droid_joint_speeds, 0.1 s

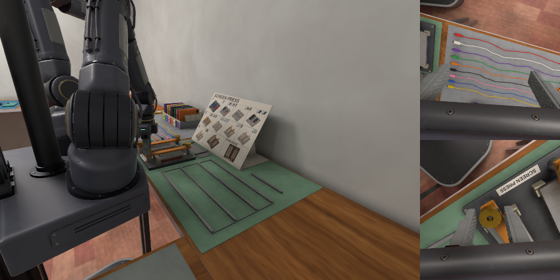R joints -69 58 -23 110 14 32 78, 292 94 69, 0 0 -100, 62 79 0, 38. L joints 15 -1 -16 85 -17 85 -32, 321 482 365, 0 0 -100, 0 100 0, 110. Torso joints 563. Base. Camera -60 -624 408, 66 66 -35, 72 -69 4

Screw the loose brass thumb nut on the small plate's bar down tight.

[0.36, -0.10, 0.45, 0.03, -0.76, -0.09, -1.42, 0.65, 0.00, 0.00, 0.00, 0.00, 0.00, 0.00, 0.00, 0.00, 0.000, 0.000, 0.000, 0.00]
